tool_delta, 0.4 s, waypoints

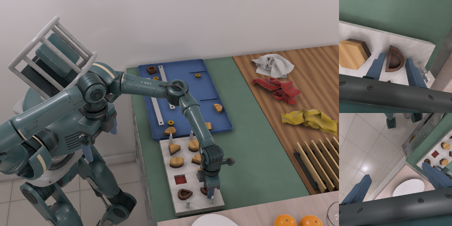R -195 796 728, 0 100 0, 47 0 88, 110. L 157 1197 850, 0 100 0, 18 0 -98, 45. Base. Camera 1239, 0 68 73, 100 0 0

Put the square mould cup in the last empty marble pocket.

R500500500 L496467458499500499500 B500500500
